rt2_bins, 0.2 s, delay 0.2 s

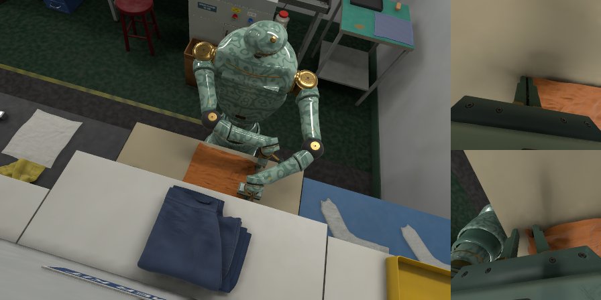R 378 168 20, 0 0 -100, 100 -8 0, 29. L 575 141 14, 0 0 -100, 0 -100 0, 2. Base. Camera 974 17 1198, -46 -3 -89, -26 96 10

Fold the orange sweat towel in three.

0 127 128 127 128 128 128 187 128 128 128 128 128 128 255 128 128 128
